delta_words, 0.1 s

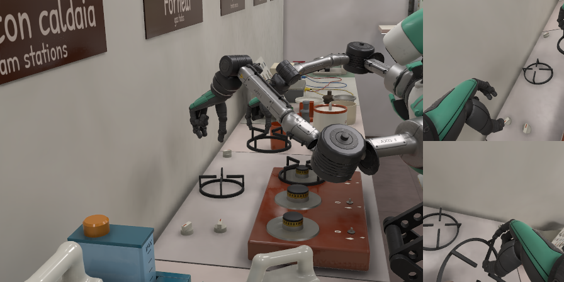R 143 466 1645, -1 100 0, -73 -1 68, 34, tips 15 13 124, 15 79 125, 6 45 63, -10 43 56, -22 42 51. L -13 380 1290, 0 100 1, 73 1 -69, 51, tips 15 -14 125, 24 -80 126, 6 -80 126, -10 -40 66, -21 -39 60. Base. Camera 644, -1 29 96, 100 3 0

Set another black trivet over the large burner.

R right 10 up 5 near 53 cw 2 tipright 1 close 15t501525496i503476495m500500500r500500500l500500500 L right 0 open 1t500500500i500500500m500500500r500500500l500500500
